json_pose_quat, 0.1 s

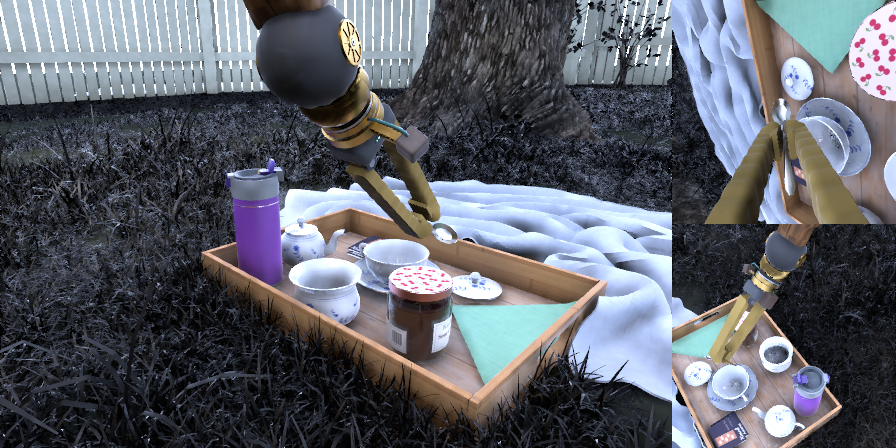R 1181 -182 138, 72 9 -69, -69 3 -72, 3. Camera 650 -560 353, 65 68 -33, 72 -69 -1
{"arm": {"position": [1.181, -0.182, 0.138], "rotation": [0.310, -0.653, 0.646, -0.245], "gripper": 0.003}}

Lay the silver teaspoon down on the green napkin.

{"arm": {"position": [1.185, -0.213, 0.131], "rotation": [0.203, -0.766, 0.546, -0.271], "gripper": 0.000}}
